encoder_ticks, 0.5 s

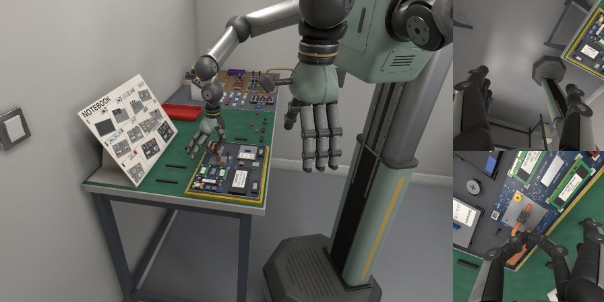R joints 71 28 -96 87 -73 -17 131, 509 -136 50, 1 0 -100, 96 28 1, 0, tips 0 -9 145, 23 91 138, 0 4 145, -23 91 138. L joints 150 65 -139 128 -84 22 -126, 396 362 359, 0 0 -100, 1 -100 0, 126, tips 0 76 145, 23 -74 147, 0 -74 147, -23 -74 147. Torso joints 889. Base. Camera 615 798 620, -14 -84 -52, -99 17 0
2851,2370,955,3039,1216,1860,3537,0,0,-9,145,23,91,138,0,4,145,-23,91,138,3758,2790,470,3503,1098,2298,617,126,0,76,145,23,-74,147,0,-74,147,-23,-74,147,889,0,0,2048

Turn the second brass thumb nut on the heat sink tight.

2915,2362,865,3063,1260,1910,3252,4,0,-11,145,23,103,129,0,10,147,-23,103,129,3761,2793,470,3507,1095,2298,618,126,0,76,145,23,-74,147,0,-74,147,-23,-74,147,889,0,0,2048
